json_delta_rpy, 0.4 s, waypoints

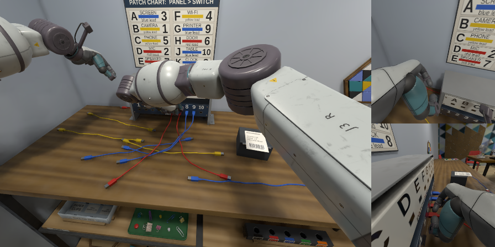R 934 0 76, 52 -21 -83, -32 -95 4, 3, tips 21 40 133, 27 72 136, 9 56 78. L 979 256 252, 19 -53 -83, -94 -34 -1, 14, tips 24 -34 133, 26 -82 135, 9 -54 93. Base. Head -5 34. Camera 263 -7 460, 83 -7 -56, -9 -100 0

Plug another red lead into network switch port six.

{"right": {"position": {"x": -25.4, "y": 7.1, "z": -3.2}, "rotation": {"roll": 2.8, "pitch": 0.6, "yaw": -1.8}, "grip": 0.09, "thumb": {"thumb_x": 3.1, "thumb_y": -4.2, "thumb_z": -0.1}, "index": {"index_x": -0.7, "index_y": 8.3, "index_z": -1.3}, "middle": {"middle_x": 0.0, "middle_y": -2.4, "middle_z": 10.1}}, "left": {"position": {"x": 0.2, "y": -0.4, "z": 0.5}, "grip": 0.11, "thumb": {"thumb_x": 0.0, "thumb_y": 0.2, "thumb_z": 0.0}, "index": {"index_x": -0.8, "index_y": 0.5, "index_z": -0.7}, "middle": {"middle_x": 0.0, "middle_y": 0.0, "middle_z": -0.8}}, "base": {"forward": -0.1, "left": -0.3, "turn_left": 0.0}, "head": {"pan": 0.1, "tilt": 0.0}}
